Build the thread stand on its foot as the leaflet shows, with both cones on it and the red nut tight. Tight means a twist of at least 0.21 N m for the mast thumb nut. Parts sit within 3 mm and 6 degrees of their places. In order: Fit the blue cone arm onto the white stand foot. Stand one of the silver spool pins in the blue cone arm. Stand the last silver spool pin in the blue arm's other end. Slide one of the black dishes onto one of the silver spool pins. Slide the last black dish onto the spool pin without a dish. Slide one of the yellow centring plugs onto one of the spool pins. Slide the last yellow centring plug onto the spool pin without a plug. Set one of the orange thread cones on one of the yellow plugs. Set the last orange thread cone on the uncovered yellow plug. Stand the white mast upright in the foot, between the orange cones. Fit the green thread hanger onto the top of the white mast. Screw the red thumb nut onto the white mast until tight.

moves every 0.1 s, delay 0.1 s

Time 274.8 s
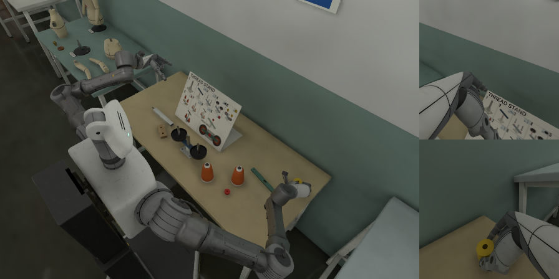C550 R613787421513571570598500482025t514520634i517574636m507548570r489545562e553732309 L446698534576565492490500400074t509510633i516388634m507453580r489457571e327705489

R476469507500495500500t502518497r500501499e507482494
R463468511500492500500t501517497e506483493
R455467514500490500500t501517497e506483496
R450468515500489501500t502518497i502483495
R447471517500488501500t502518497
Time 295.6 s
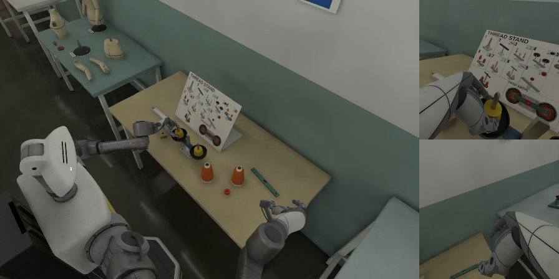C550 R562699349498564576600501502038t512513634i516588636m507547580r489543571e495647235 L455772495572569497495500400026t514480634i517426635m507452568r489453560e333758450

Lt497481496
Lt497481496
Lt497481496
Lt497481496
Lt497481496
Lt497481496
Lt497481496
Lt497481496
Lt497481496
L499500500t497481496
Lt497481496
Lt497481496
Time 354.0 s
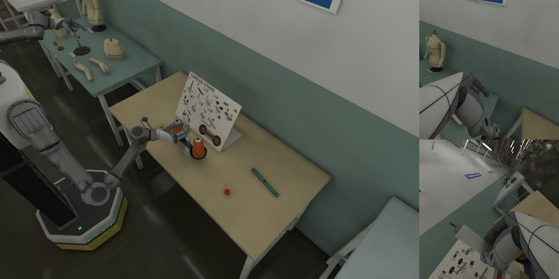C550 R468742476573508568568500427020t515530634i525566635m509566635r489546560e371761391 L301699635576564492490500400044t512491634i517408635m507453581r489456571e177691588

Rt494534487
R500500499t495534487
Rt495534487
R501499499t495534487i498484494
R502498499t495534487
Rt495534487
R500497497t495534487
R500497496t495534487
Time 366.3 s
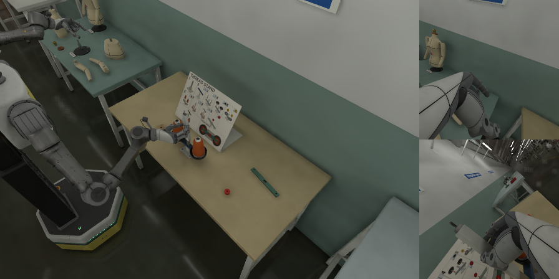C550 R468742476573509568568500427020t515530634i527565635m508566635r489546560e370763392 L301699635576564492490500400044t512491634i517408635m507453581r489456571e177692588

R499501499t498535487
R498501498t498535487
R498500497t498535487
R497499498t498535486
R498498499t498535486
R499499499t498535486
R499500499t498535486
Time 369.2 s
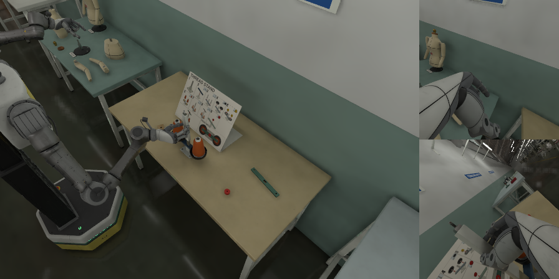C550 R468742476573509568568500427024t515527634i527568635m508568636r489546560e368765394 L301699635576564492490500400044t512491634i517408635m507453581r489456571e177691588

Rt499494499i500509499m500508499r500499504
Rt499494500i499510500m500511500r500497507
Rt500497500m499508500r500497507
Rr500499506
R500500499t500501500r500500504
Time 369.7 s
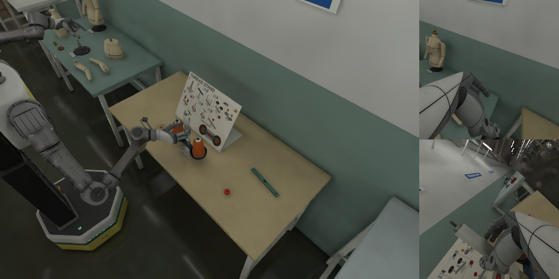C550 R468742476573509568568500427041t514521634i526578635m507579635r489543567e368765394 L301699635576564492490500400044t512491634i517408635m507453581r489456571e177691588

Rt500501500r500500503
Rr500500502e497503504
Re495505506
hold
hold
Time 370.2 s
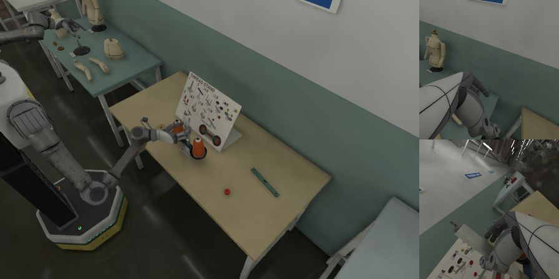C550 R468742476573509568568500427040t514522634i526578635m507579635r489544571e367766395 L301699635576564492490500400044t512491634i517408635m507453581r489456571e177691588

hold
hold
R499499499i500501500
R497498497t499496500i500504500m500504500e496504501
R494496494t499494500i500507500m500507500e491506502
R489494489t499494500m500506500e485508501
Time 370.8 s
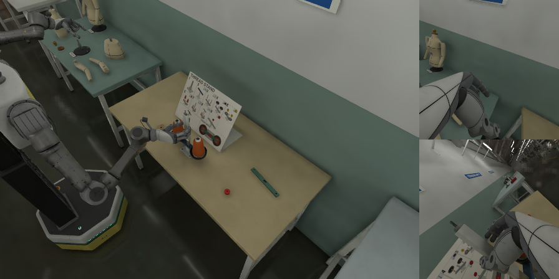C550 R468742476573509568568500427042t514522634i526580635m507580635r489544571e366767395 L301699635576564492490500400044t512491634i517408635m507453581r489456571e177691588

R485492485e479510501
R484491484e477511502
R485491486e479510503
R489494489e484509504
R494497493e489507505
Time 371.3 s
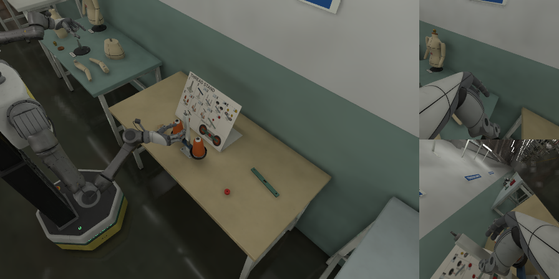C550 R460738469573509568568500427054t513516634i526585635m507586635r489544571e355772395 L301699635576564492490500400044t512491634i517408635m507453581r489456571e177691588

R498498496e494503504
Re498501502
hold
hold
hold
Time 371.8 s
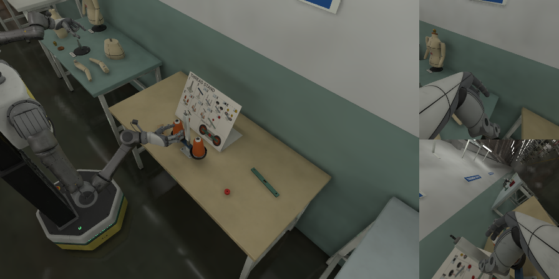C550 R459737467573509568568500427054t513516634i526585635m507586635r489544571e352774397 L301699635576564492490500400044t512491634i517408635m507453581r489456571e177691588

B500497500
B501491500
B502484500
B503477500
R501501498 B503471500
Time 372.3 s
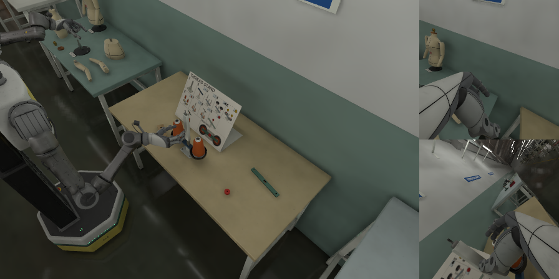C550 R462737464573509568568500427054t513516634i526585635m507586635r489544571e355774394 L304699632576564492490499400044t512491634i517408635m507453581r489456571e180691586

B504465500
B505460501
B505455501
B506450500
B506445500
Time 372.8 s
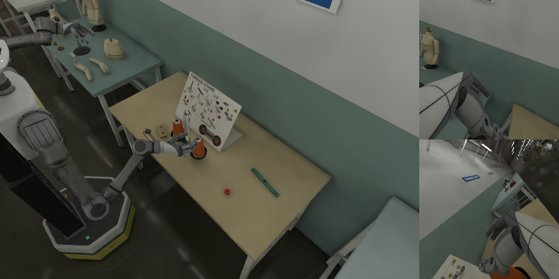C550 R476737452573509568568500427054t513516634i526585635m507586635r489544571e370774381 L318699620576564492490500400044t512491634i517408635m507453581r489456571e195691572

B507440500
B507437500
B508434501
B508431501
B508429500
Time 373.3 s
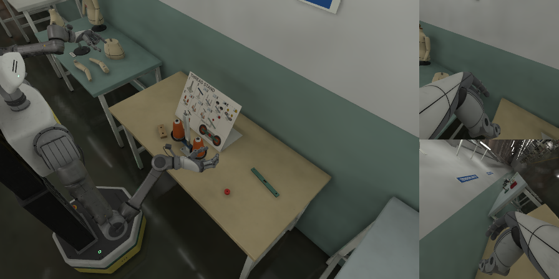C550 R504737428573509568568500427054t513516634i526585635m507586635r489544571e395774360 L346699595576564492490500400044t512491634i517408635m507453581r489456571e220691551

B508428500
B508428501
B508428501
B508428500
B508428500
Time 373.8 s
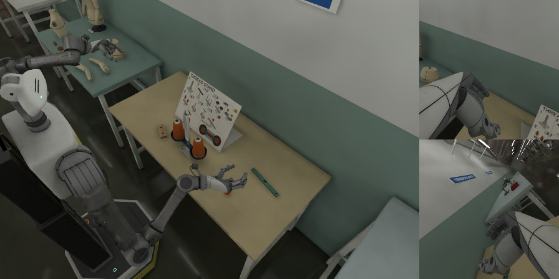C550 R534737403573509568568500427054t513516634i526585635m507586635r489544571e424774334 L375699569576564493491500400044t512491634i517408635m507453581r489456571e249691525

B508431501
B508433501
B508435500
B507439500
B506443500
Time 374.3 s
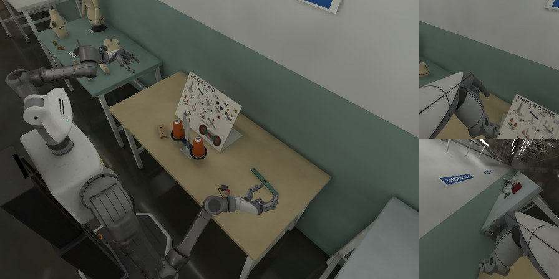C550 R559737381573509568568500427054t513516634i526585635m507586635r489544571e453774310 L401699547576564493491500400044t512491634i517408635m507453581r489456571e277691500

B506447500
B506451500
B505457501
B504463501
B503468500
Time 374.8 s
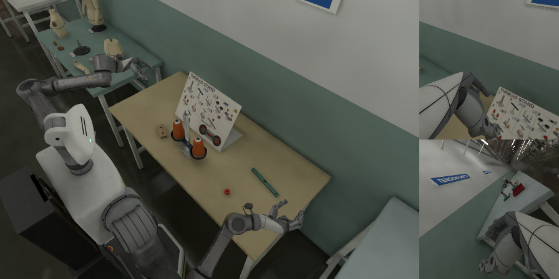C550 R583738361572509568569500427054t513516634i526585635m507586635r489544571e474774291 L424699527576564493491500400044t512491634i517408635m507453581r489456571e298691481

B503474500
B502481500
B502488500
B501494500
hold
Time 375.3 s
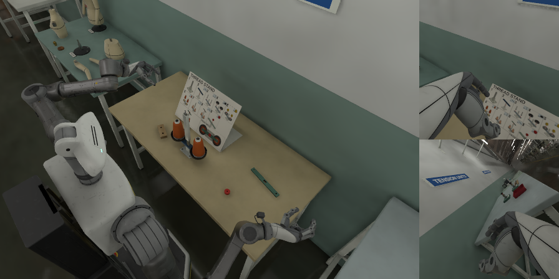C550 R591737354572509568569500427054t513516634i526585635m507586635r489544571e484774283 L432699520576564493491500400044t512491634i517408635m507453581r489456571e308691473

hold
hold
hold
hold
R498503504497498500500
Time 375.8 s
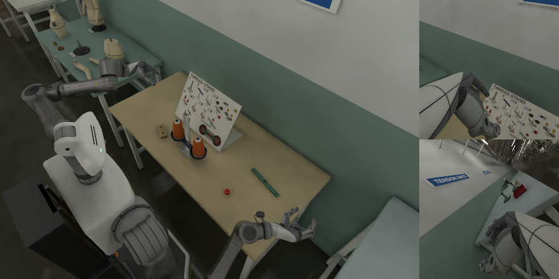C550 R591737354572509568569500427054t513516634i526585635m507586635r489544571e484774283 L431699521576564493491500400044t512491634i517408635m507453581r489456571e308691473

R496507512493495501500
R494513522487490502500
R492518530481486502500e522484483
R491521535478484502500e530478481
R492522537476482503500
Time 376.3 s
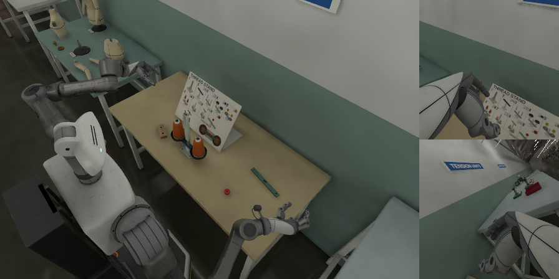C550 R588743364563524574578489438054t513516634i526585635m507586635r489544571e489770279 L431699521576564493491500400044t512491634i517408635m507453581r489456571e308691473

R492522538475482503500
R491522539474482503500
R491522540474481504500e547468504
R491522540475481504500e548467511
R491522540475482503500e545469520
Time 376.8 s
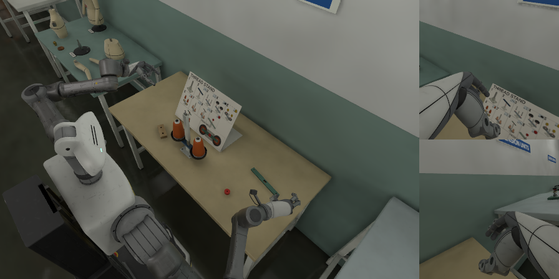C550 R582759388533564569594472480054t513516634i526585635m507586635r489544571e510757276 L431699521576564493491500400044t512491634i517408635m507453581r489456571e308691473

R491522540474482503500
R491522541474481503500
R490523541475481503500
R490522542475482503500
R490522543475482503500
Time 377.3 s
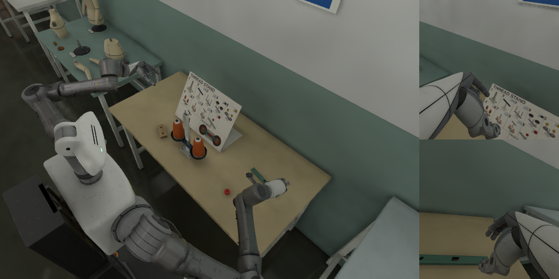C550 R576773409511591539594478525054t513516634i526585635m507586635r489544571e531743292 L432699521576564493491500400044t512491634i517408635m507453581r489456571e308691473

R490522541476483503500e522479558
R491520538478484503500
R493514528483488502500
R495509518489492501500
R497504508495496501500
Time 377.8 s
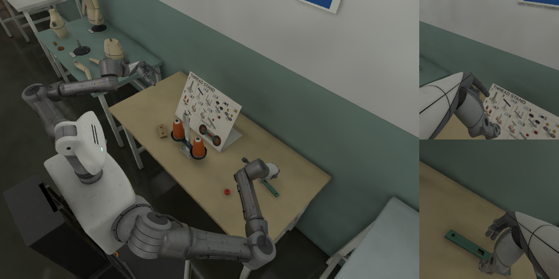C550 R571785427500600503584498554054t513516634i526586635m507586635r489544571e541734321 L432699521576564493491500400044t512491634i517408635m507453581r489456571e308692473

hold
hold
hold
hold
hold
R501502496t501504500i500498500m500498500
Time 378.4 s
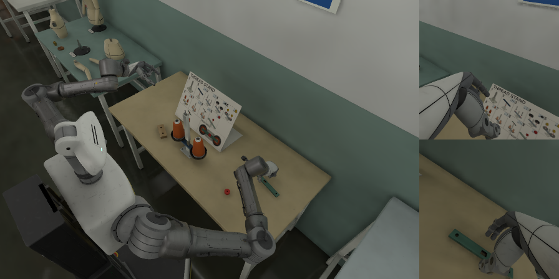C550 R571785428500600500583500556054t513516634i526586635m507586635r489544571e541733325 L431699521576564493491500400044t512491634i517408635m507453581r489456571e308692472

R502506494t501507500i500495500m500495500
R503511494500500499500i500495500
R502515495t501504500i500495500m500495500
R500514497t501504500i500495500m500495500
R500510498i500495500m500495500
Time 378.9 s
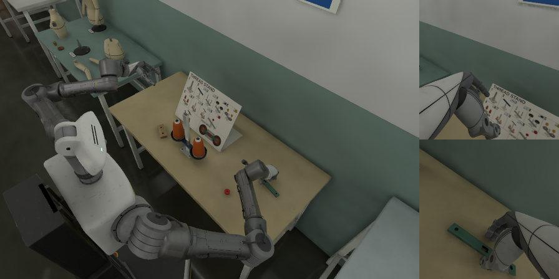C550 R572791427500600500583500556041t514523634i526580635m507580635r489544571e540735323 L431699521576564493491500400044t512491634i517408635m507453581r489456571e308692472

R500505498t501503500i500495500m500495500
Rt501503500i500495500m500495500
R500501499t501504500i500495500m500495500
Ri500495500m500495500
Rt501505500i500495500m500495500
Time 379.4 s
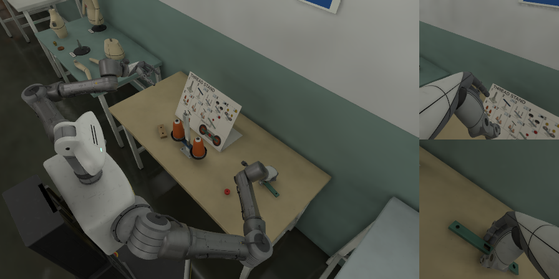C550 R572793426500600500583500556030t514526634i526572636m507572635r489544571e539736323 L431699521576564493491500400044t512491634i517408635m507453581r489456571e308692473

Rt501505500i500495500m500495500
Rt501505500i500494500m500495500
Rt501506500i500494500m500495500
Rt501506500i500494500m500495500
Rt500502500i500499500m500495500
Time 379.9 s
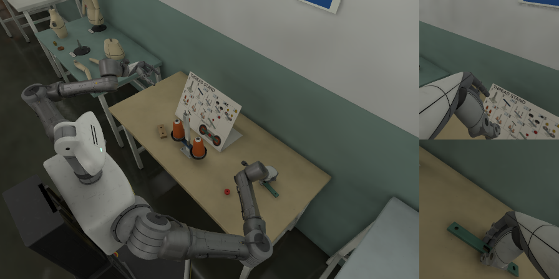C550 R572792426500600500583500556020t515528635i526564636m507565636r489544571e539736323 L431699521576564493491500400044t512491634i517408635m507453581r489456571e308692473

Rt501508498i499497499m500498499
Rt502516496i499494497m499495497r500500498
Rt503523493i498490496m499492495r500500497
Rt502524493r500500497
Rt502523493i498490497m500491496r500500497
R500497499t502523493r500500497
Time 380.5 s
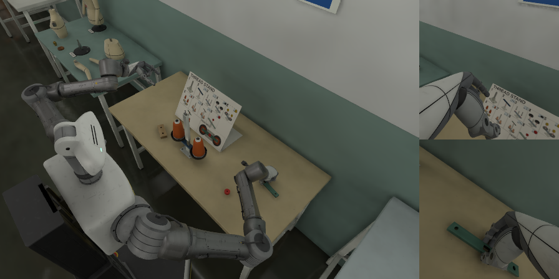C550 R572793426500600500583500556017t515530634i526563635m507563635r489544568e539736323 L431699521576564493491500400044t512491634i517408635m507453581r489456571e308692473

R500491499t502523493r500500497
R496481501t502522494i498489496r500501497
R490473503t502522494r500501497e506489503
R479467509500499500500t502522494r500501497e506488509
R468464516t502522493r500501497e504490516
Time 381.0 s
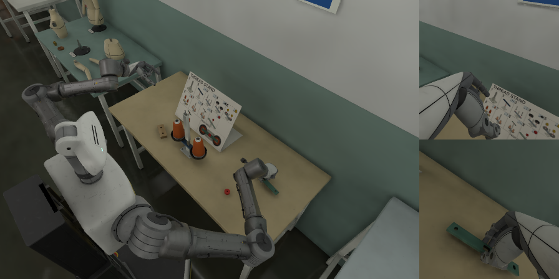C550 R571787427500600500583500556017t515530634i526563636m507563635r489544564e540734323 L432699521576564493491500400044t512491634i517408635m507453581r489456571e308692472

R460463520500498501500t502522493
R457462522t502522493r500501498
R456461521500498500500t502522493r500501499
R454461521500498500500t502522493
R455461522500498501500t502522493e497487537
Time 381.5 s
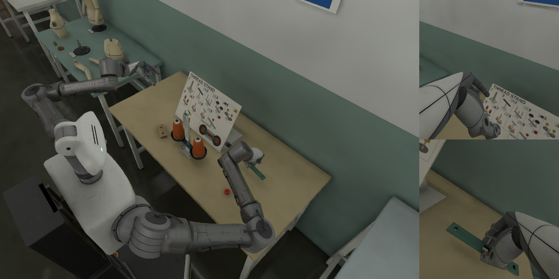C550 R552768437500600500581499558017t515530635i526563636m507563635r489546560e541730335 L431699521576564493491500400044t512491634i517408635m507453581r489456571e308692473

R455461522500498501500t502522493
R457462521499498500500t502522493
R460464519499498500500t502522493
R469472515t502522493
R480482509t502522493
